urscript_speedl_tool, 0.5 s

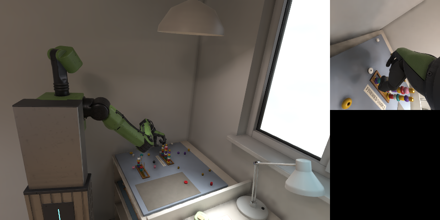R 21 780 1358, 27 91 -32, 80 -2 60, 20, tips 17 22 106, 17 72 108, 6 43 74, -10 40 66. Base. Camera 1624, 2 33 94, 100 -7 0

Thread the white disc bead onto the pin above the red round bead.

speedl(in_tool([0.030, -0.002, 0.065, 0.00, 0.00, 0.00]), a=5)
rq_move(199)
set_thumb([0.000, 0.000, 0.000])
set_index([0.000, 0.000, 0.000])
set_middle([0.000, 0.000, 0.000])
set_ring([0.000, 0.000, 0.000])
set_base([0.000, 0.000, 0.000])
